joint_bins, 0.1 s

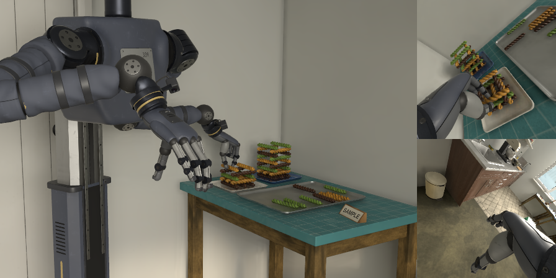R joints 37 69 -36 125 -129 76 -133, 490 -307 284, 0 0 -100, 100 0 0, 96, tips 15 -12 123, 21 106 124, 4 106 125, -13 107 122, -28 104 102. L joints -50 4 73 106 46 -53 3, -2 642 86, 0 0 -100, -39 -92 0, 3, tips 15 -33 124, 16 -58 125, 7 -45 63, -10 -42 56, -22 -42 50. Torso joints 790. Base. Camera 1151 -1181 541, -56 81 -16, 82 57 0

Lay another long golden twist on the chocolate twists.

128 128 128 128 128 128 128 255 128 128 128 128 128 128 128 128 128 128 128 128 128 128 128 129 129 127 127 128 129 128 0 127 133 129 127 124 129 128 128 128 128 128 128 128 128 128 128 128 128 128
